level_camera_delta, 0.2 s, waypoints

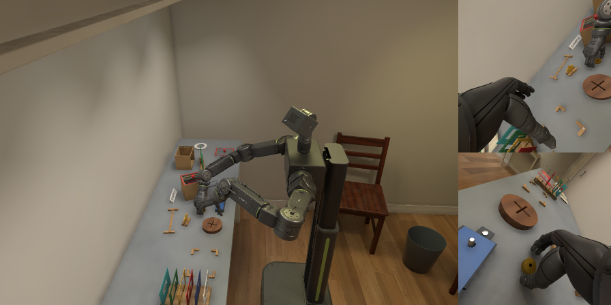R -173 1202 1407, 0 100 0, -26 0 -97, 48, tips 13 9 104, 20 69 105, 6 69 105, -8 34 55, -18 33 50. L -101 951 1097, 0 100 0, 96 0 -29, 81, tips 13 10 103, 18 -89 104, 3 -90 105, -11 -90 102, -24 -88 86. Base. Camera 2079, -1 50 86, 100 2 0

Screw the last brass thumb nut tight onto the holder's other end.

R501503506500500500476t500513500i500488500m500488500r500500500l500500500 L500500500500500500500 B500500500
